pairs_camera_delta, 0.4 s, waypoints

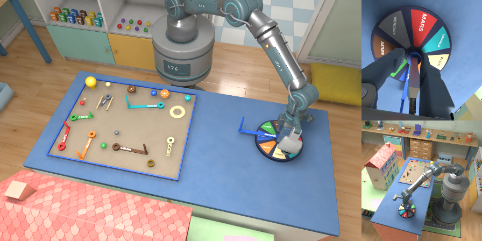R 418 78 1097, -1 64 77, -23 75 -62, 40. Base. Camera 1009, -1 -56 -83

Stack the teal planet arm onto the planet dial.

position x=-8 y=-59 z=-85 rotation rx=+0.0 ry=-0.4 rz=-0.6 | base forward=+0 left=+0 turn_left=+0.0
